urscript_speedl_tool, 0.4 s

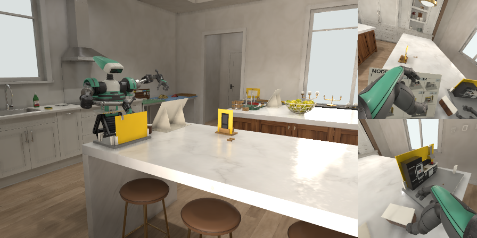R -352 409 2062, 69 72 -12, -18 0 -98, 72, tips 15 3 124, 24 91 125, 6 90 125, -10 40 66, -21 39 60. L -162 161 2354, -27 65 -71, -93 0 36, 64, tips 15 -7 124, 24 -86 125, 6 -86 125, -10 -40 66, -22 -40 59. Base. Camera 519, 0 19 98, 100 0 0

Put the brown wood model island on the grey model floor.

speedl(in_tool([-0.003, -0.014, 0.004, 0.01, 0.00, -0.01]), a=5) # right
rq_move(62) # right
set_thumb([0.000, 0.000, 0.000]) # right
set_index([0.000, 0.000, 0.000]) # right
set_middle([0.000, 0.000, 0.000]) # right
set_ring([0.000, 0.000, 0.000]) # right
set_little([0.000, 0.000, 0.000]) # right
speedl(in_tool([0.000, 0.000, 0.000, 0.00, 0.00, 0.00]), a=5) # left
rq_move(85) # left
set_thumb([0.000, 0.000, 0.000]) # left
set_index([0.000, 0.000, 0.000]) # left
set_middle([0.000, 0.000, 0.000]) # left
set_ring([0.000, 0.000, 0.000]) # left
set_little([0.000, 0.000, 0.000]) # left
set_base([0.000, 0.000, 0.000])
